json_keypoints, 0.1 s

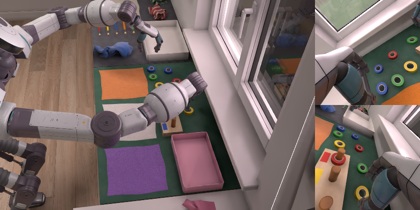R 954 118 66, -1 1 -100, 27 96 0, 62, tips 21 17 153, 30 99 155, 5 99 155. L 768 461 147, -1 0 -100, -99 -12 1, 62, tips 21 -16 153, 30 -99 155, 5 -99 155. Base. Camera 675 -1175 1287, 7 72 -69, 100 -6 4
{"right": {"points": [955.2, 117.7, 186.4, 942.7, 78.9, 66.3, 964.8, 157.9, 66.5], "thumb": [21.4, 16.6, 153.5], "index": [30.2, 98.9, 154.9], "middle": [5.4, 99.1, 154.6]}, "left": {"points": [768.9, 461.2, 266.9, 727.4, 456.3, 147.2, 808.8, 465.9, 146.6], "thumb": [21.2, -16.5, 153.1], "index": [29.9, -99.0, 154.8], "middle": [5.3, -98.9, 154.6]}, "base": [0.0, 0.0, 0.000]}

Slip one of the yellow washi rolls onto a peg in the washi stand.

{"right": {"points": [957.3, 118.0, 173.4, 946.0, 78.3, 53.4, 968.2, 157.7, 53.3], "thumb": [21.6, 16.3, 153.5], "index": [30.1, 98.5, 154.9], "middle": [5.4, 99.1, 154.5]}, "left": {"points": [768.4, 461.3, 267.0, 726.7, 456.3, 147.2, 808.5, 465.9, 146.7], "thumb": [21.1, -16.6, 153.1], "index": [29.9, -99.2, 154.8]}, "base": [-0.1, 0.0, 0.000]}
